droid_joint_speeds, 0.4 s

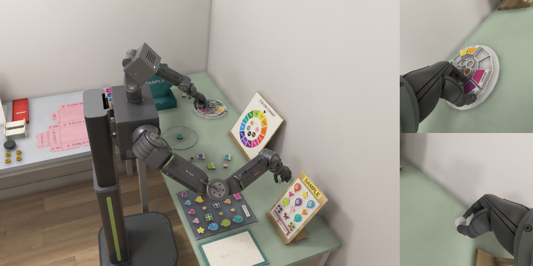R joints 53 33 -45 73 38 -66 27, 669 -245 64, -1 0 -100, 100 0 -1, 9, tips 14 23 104, 13 52 105, 5 38 53, -8 36 47, -19 35 43. L joints 82 84 -112 98 61 -27 36, 478 459 18, 0 -1 -100, -100 -3 0, 17, tips 13 -19 104, 13 -58 105, 5 -37 53, -8 -36 47, -18 -35 42. Torso joints 725. Base. Camera -49 -1219 1265, 24 74 -64, 96 -27 5

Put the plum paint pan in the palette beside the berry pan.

[0.00, 0.00, 0.00, 0.00, 0.00, 0.00, 0.00, 1.00, 0.000, 0.000, 0.000, 0.000, 0.000, 0.000, 0.000, 0.000, 0.000, 0.000, 0.000, 0.000, 0.000, 0.000, 0.000, 0.00, 0.00, 0.00, 0.00, 0.00, 0.00, 0.00, 0.71, -0.004, 0.043, 0.007, -0.004, -0.044, 0.008, 0.000, 0.000, 0.000, 0.000, 0.000, 0.000, 0.000, 0.000, 0.000, 0.000, 0.000, 0.000, 0.000]
